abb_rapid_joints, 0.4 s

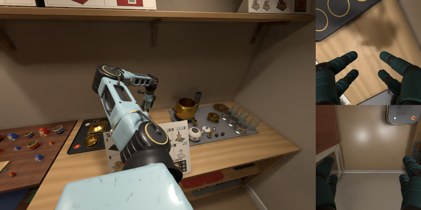R joints 25 127 -16 103 -54 95 91, 330 -477 1206, 0 0 -100, 0 100 0, 112, tips 19 -66 131, 19 66 131, -19 66 131, -19 -66 131. L joints 56 124 -86 84 -78 71 18, 122 715 980, -15 9 -98, 54 84 -1, 36, tips 19 26 131, 19 -26 131, -19 -26 131, -19 26 131. Torso joints 741. Base. Head 78 36. Camera 69 87 1457, 17 79 -59, 98 -21 0
T_ROB_R: MoveAbsJ [24.9,127.4,-16.0,102.8,-54.2,94.5,90.7], vmax, fine, tool0;
T_ROB_R: g_MoveTo 111.7;
T_ROB_R: Set_thumb [18.6,-65.9,131.2];
T_ROB_R: Set_index [18.6,65.7,131.2];
T_ROB_R: Set_middle [-18.6,65.7,131.2];
T_ROB_R: Set_ring [-18.6,-65.7,131.2];
T_ROB_L: MoveAbsJ [56.0,123.6,-86.3,84.1,-78.1,71.0,17.7], vmax, fine, tool0;
T_ROB_L: g_MoveTo 36.1;
T_ROB_L: Set_thumb [18.6,26.3,131.3];
T_ROB_L: Set_index [18.6,-26.0,131.3];
T_ROB_L: Set_middle [-18.6,-25.9,131.3];
T_ROB_L: Set_ring [-18.6,25.9,131.0];
Set_torso [740.7];
Set_base [0.0,0.0,0.0];
Set_head [78.0,35.8];

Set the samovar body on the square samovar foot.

T_ROB_R: MoveAbsJ [24.8,127.4,-15.9,102.6,-54.2,94.6,90.7], vmax, fine, tool0;
T_ROB_L: MoveAbsJ [53.6,110.6,-71.5,78.8,-80.4,80.3,31.3], vmax, fine, tool0;
T_ROB_L: g_MoveTo 36.7;
T_ROB_L: Set_thumb [18.6,26.5,131.2];
T_ROB_L: Set_index [18.6,-26.5,131.2];
T_ROB_L: Set_middle [-18.6,-26.4,131.2];
T_ROB_L: Set_ring [-18.6,26.4,130.9];
